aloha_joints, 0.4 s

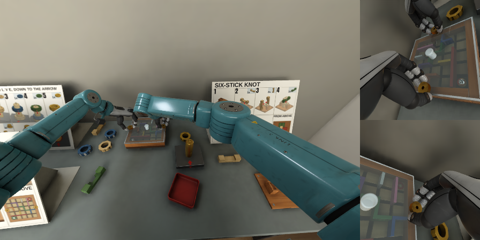R joints 91 -1 -89 55 44 -91 99, 647 -47 62, 0 0 -100, 75 -66 0, 22, tips 15 28 124, 24 65 125, 6 64 125. L joints 85 17 -68 42 92 -62 -45, 679 121 62, 0 0 -100, -48 88 0, 22, tips 15 -28 124, 24 -64 125, 7 -65 126. Torso joints 239. Base. Head -14 41. Camera 178 -20 501, 73 -18 -66, -24 -97 0
[1.484, 0.293, -1.182, 0.739, 1.609, -1.087, -0.783, 0.23, 0.015, -0.028, 0.124, 0.024, -0.064, 0.125, 0.007, -0.065, 0.126, 1.581, -0.024, -1.549, 0.960, 0.774, -1.593, 1.733, 0.22, 0.015, 0.028, 0.124, 0.024, 0.065, 0.125, 0.006, 0.064, 0.125, 0.239, 0.000, 0.000, 0.000, -0.246, 0.717]

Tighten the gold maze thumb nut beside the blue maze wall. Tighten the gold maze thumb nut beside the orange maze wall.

[1.487, 0.433, -1.352, 1.179, 1.107, -0.950, 0.324, 0.34, 0.015, -0.023, 0.124, 0.024, -0.071, 0.125, 0.007, -0.071, 0.126, 1.599, 0.222, -1.588, 1.286, 0.808, -1.269, 1.316, 0.34, 0.015, 0.022, 0.124, 0.024, 0.070, 0.125, 0.007, 0.071, 0.125, 0.237, 0.000, 0.000, 0.000, -0.246, 0.717]
